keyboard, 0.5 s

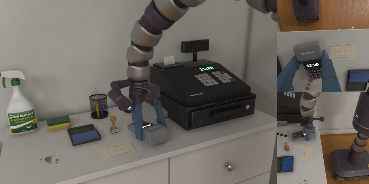R -9 442 825, 0 100 0, -86 0 -51, 86. Camera 480, -1 32 95, 100 4 0

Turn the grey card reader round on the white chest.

> d4 r10 w3 x10
